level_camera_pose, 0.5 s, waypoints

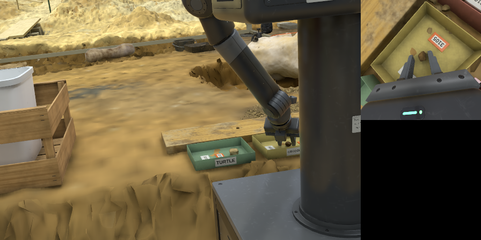R 319 510 1345, 26 78 56, 90 0 -43, 36. Camera 531, -3 28 96, 100 10 0
R580628586526578556590500457036

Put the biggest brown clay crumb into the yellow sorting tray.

R578612581526579556590500457060
